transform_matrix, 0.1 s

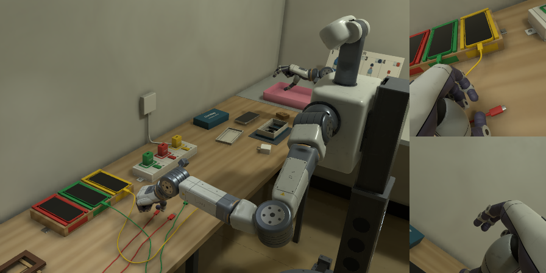R 458 -521 222, 70 11 -70, 70 10 71, 69, tips 15 5 124, 23 88 126, 6 89 125, -10 40 66, -22 40 59. L 488 461 33, 9 -30 -95, -98 -18 -4, 8, tips 17 -30 107, 18 -63 108, 7 -43 74, -10 -40 66, -21 -39 60. Base. Camera -246 1421 894, 45 -78 -44, -85 -52 5
right matrix: -0.150 0.695 0.703 0.458 0.989 0.103 0.109 -0.521 0.004 0.711 -0.703 0.222; gripper: 0.069; thumb: 0.015 0.005 0.124; index: 0.023 0.088 0.126; middle: 0.006 0.089 0.125; ring: -0.010 0.040 0.066; little: -0.022 0.040 0.059
left matrix: 0.156 -0.984 0.087 0.488 -0.938 -0.175 -0.298 0.461 0.308 -0.035 -0.951 0.033; gripper: 0.008; thumb: 0.017 -0.030 0.107; index: 0.018 -0.063 0.108; middle: 0.007 -0.043 0.074; ring: -0.010 -0.040 0.066; little: -0.021 -0.039 0.060
base: 0.000 0.000 0.000

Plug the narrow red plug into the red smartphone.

right matrix: -0.150 0.696 0.703 0.458 0.989 0.103 0.109 -0.521 0.004 0.711 -0.703 0.221; gripper: 0.068; thumb: 0.014 0.005 0.124; little: -0.021 0.040 0.060
left matrix: 0.138 -0.987 0.085 0.488 -0.940 -0.158 -0.303 0.458 0.313 -0.038 -0.949 0.027; index: 0.018 -0.064 0.108
